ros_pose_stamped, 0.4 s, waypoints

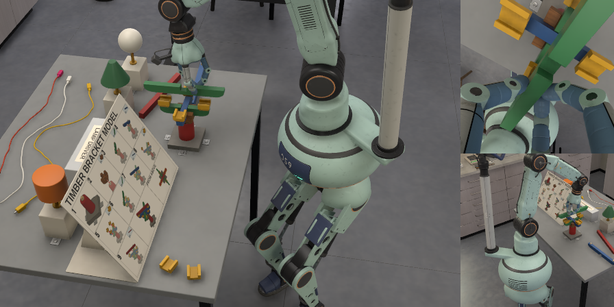R 244 -227 207, -7 21 -98, -73 -68 -9, 12, tips 0 -18 147, 6 10 143, -7 10 143. Base. Camera 955 967 1225, -42 -60 -68, -82 58 -1
pose: {position: {x: 0.2442, y: -0.2268, z: 0.2074}, orientation: {x: -0.914, y: 0.392, z: 0.072, w: 0.082}}
gripper: {position: 0.0119}
thumb: {thumb_x: 0.0000, thumb_y: -0.0183, thumb_z: 0.1465}
index: {index_x: 0.0058, index_y: 0.0100, index_z: 0.1429}
middle: {middle_x: -0.0069, middle_y: 0.0100, middle_z: 0.1431}
base: {forward: 0.0000, left: 0.0000, turn_left: 0.000}

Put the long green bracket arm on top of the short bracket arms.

pose: {position: {x: 0.2459, y: -0.2267, z: 0.1908}, orientation: {x: -0.914, y: 0.390, z: 0.068, w: 0.084}}
gripper: {position: 0.0000}
thumb: {thumb_x: 0.0000, thumb_y: 0.0016, thumb_z: 0.1367}
index: {index_x: -0.0061, index_y: -0.0037, index_z: 0.1329}
middle: {middle_x: 0.0050, middle_y: -0.0038, middle_z: 0.1330}
base: {forward: -0.0002, left: -0.0001, turn_left: 0.000}
